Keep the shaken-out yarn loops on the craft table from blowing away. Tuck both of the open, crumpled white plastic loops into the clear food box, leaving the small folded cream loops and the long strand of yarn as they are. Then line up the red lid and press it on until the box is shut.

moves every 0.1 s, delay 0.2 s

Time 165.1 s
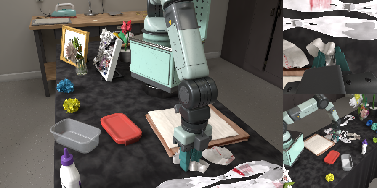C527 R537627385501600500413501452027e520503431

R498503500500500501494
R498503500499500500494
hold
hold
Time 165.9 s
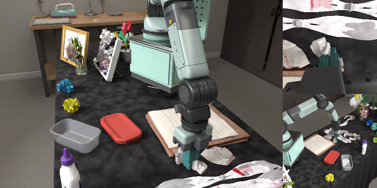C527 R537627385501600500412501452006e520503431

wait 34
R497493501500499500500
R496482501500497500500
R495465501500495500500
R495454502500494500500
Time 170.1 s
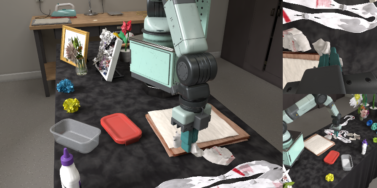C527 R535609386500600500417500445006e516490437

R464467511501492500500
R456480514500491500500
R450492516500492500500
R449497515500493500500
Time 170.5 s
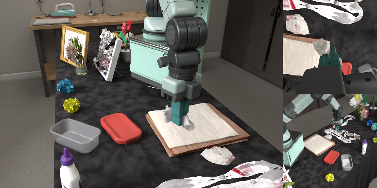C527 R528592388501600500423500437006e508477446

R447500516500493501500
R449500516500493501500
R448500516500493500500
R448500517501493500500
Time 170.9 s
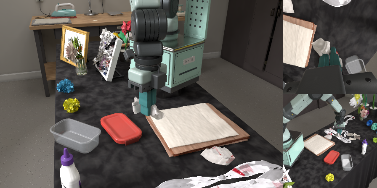C527 R504589395500600500431500427006e496473453

R447500516501493500500
R447500516500493500500
R447500516500493500500
R450500516500493501500
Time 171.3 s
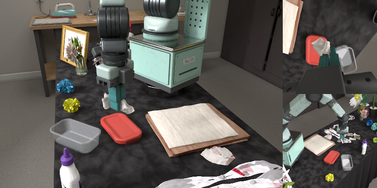C527 R483588402500600500439500421006e484473460

R451501516500494500500
R455501514500494500500
R464500511500495500500
R475499507500496501500
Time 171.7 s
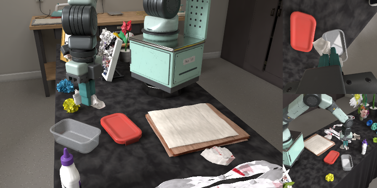C527 R462589409500600500447500415006e472475468

R488500504
hold
hold
R500500500
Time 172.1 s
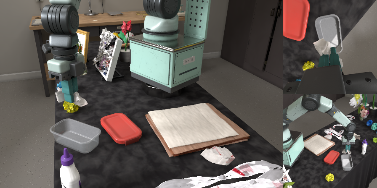C527 R451589412500600500452500412006e467476472

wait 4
R501509496
R503520493
R505530490
R505534489
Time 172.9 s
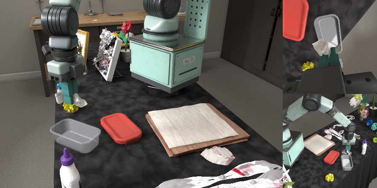C527 R451591411500600500452500412006e467477471

R504536490
R505535492
R505531497
R505528502
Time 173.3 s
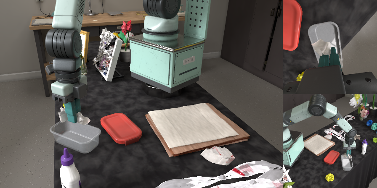C527 R453605407500600500452500412006e465486463

R505526506
R505525507
R503522505
R501519503500500500520
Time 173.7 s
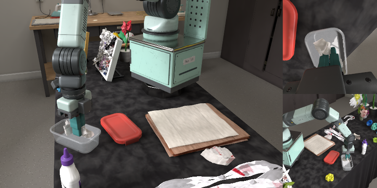C527 R455615408500600500452500412006e465494459

R500512501
hold
R500500499
hold
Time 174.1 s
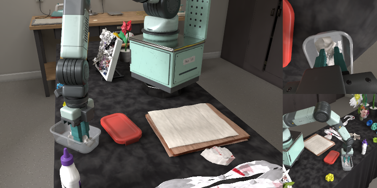C527 R455623409500600500452500412026e464498456

hold
hold
R500489500
R500477500
R502462499500501500500
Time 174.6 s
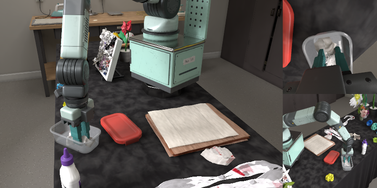C527 R455623409500600500452500412026e464498456

R508456500500502499540
R524464497500504500540
R542479495500507500540
R553492493500508500540
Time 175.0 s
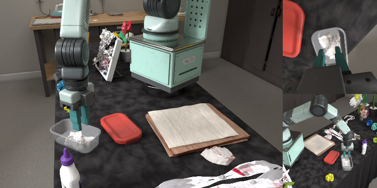C527 R458607409500600500450500413030e466488461

R555498494500509500540
R556501494500509499528
R555501494500509499500
R557501493500510500500
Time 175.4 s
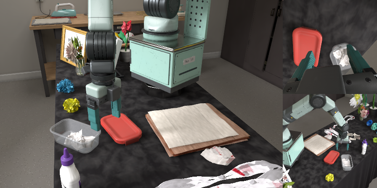C527 R479604406500600500440500420087e479481456

R556502493500510500500
R557502493500509500500
R556501493500509500500
R557501493500509500500
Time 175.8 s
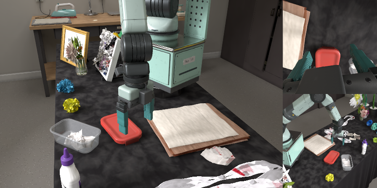C527 R502605403500600500430500429094e494478450

R556501493500510499500
R555501493500509499500
R556501493500509500500
R557502493500509500500
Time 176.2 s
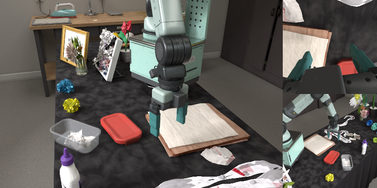C527 R525605400500600500421500439094e511478445

R556503493500510500500
R553507493500509500500
R548511494500508500500
R537513496500507500500
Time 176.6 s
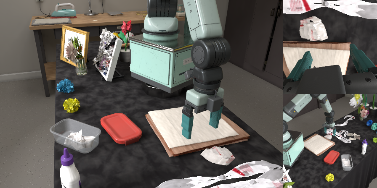C527 R548606397500600500413500450094e527481442

R525511497500505499500
R512506498
hold
R500500500500500500500
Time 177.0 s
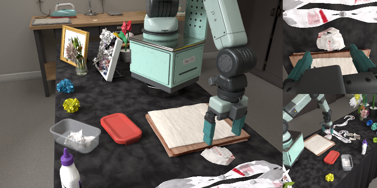C527 R562611396500600500409500458094e539487440

hold
R500502500
R500508499
R499516497
R498524497
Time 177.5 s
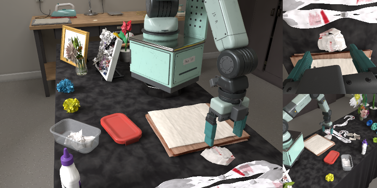C527 R562612396500600500409500458094e539488439

R499529498
R500526499
R500520499
R499514499
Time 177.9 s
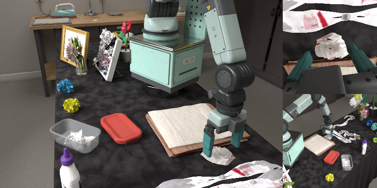C527 R562622395500600500409500458094e540495436

R500510500
R500505500
hold
hold
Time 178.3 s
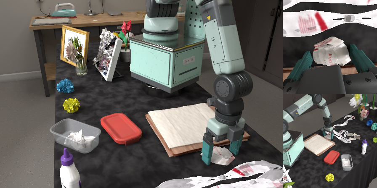C527 R562627394500600500409500458094e541500434

R500502500500500500460
R500502500500500500460
R500502500500500500460
R499502500500500500460
R500502501500500500490
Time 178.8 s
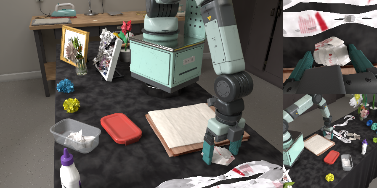C527 R562627394500600500409500458089e541500434

R499502501500500500490
R499502501500500500490
R500502501500500500490
R500502501500500500490
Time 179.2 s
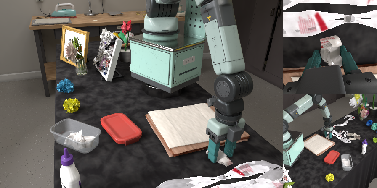C527 R562627394500600500409500458050e541500434

R500502501500500500490
R500502501500500500490
R500502500500500500490
R499502500500500500490
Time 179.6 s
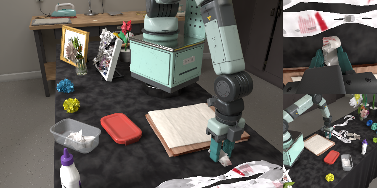C527 R562627394500600500409500458030e541500434

R499502500500500500490
R499502500500500500490
R500502501500500500491
R500502501500500500494
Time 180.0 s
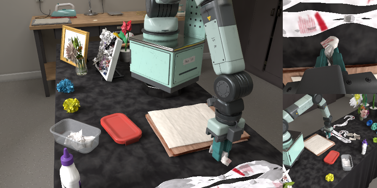C527 R562627394500600500409500458012e541500434

hold
hold
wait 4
R498491501500499500500
R496479501500497500500
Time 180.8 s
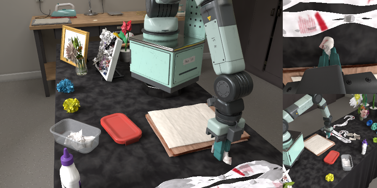C527 R562627394500600500409500458006e541500434

R493464500499495500500
R489455502500494500500
R479453503500492500500
R468458505500491500500
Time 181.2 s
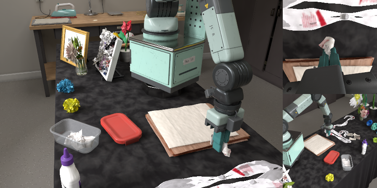C527 R560619395500600500411500454006e539494436

R457471507500491500500
R451485508501492500500
R446494509501492500500
R444498509500492500500
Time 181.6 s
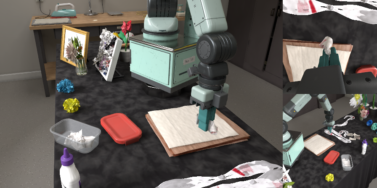C527 R545602397500600499418500443006e528479443

R445500509500493500500
R444500509500493500500
R446500509500493500500
R445500509500493501500
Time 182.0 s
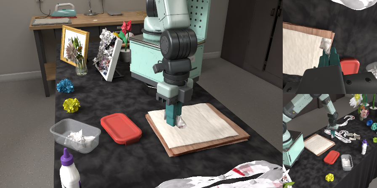C527 R523601401500600500424500434006e512476446

R444500510500493501500
R445500509500493500500
R446500509500493500500
R444500509500493500500
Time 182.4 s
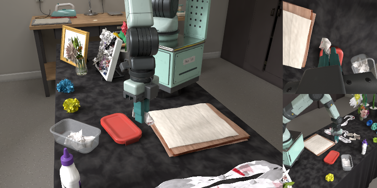C527 R500601405500600500432500427006e497475451

R445500509500493500500
R443500509500493500500
R445500509500492500500
R445500509500492501500
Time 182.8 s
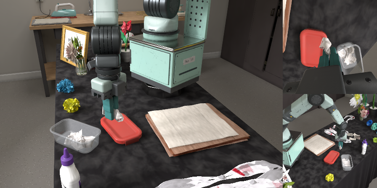C527 R477601409501600500439500421006e482477458

R448500509500493501500
R450501509500494500500
R463500506500495500500
R474500504500497500500
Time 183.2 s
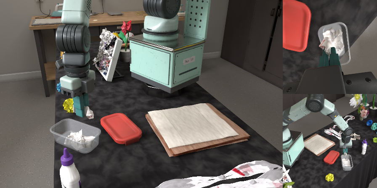C527 R455601413500600500448500414006e469481465

R487500502
R495501501
R500500500
hold
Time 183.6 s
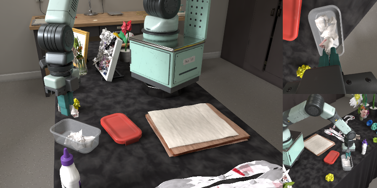C527 R446601414501600500451500413006e462484469

R500500500
R499507501
R497516502
R497525502
R497531501
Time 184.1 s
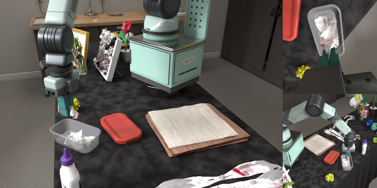C527 R445603415500600500451500413006e462485469

R499533500
R500533500
R501529500
R500523500500499500520
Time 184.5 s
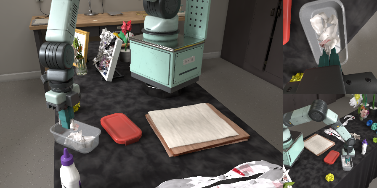C527 R445615415501600500451500413006e459492465

R499513500
R500505500
hold
hold
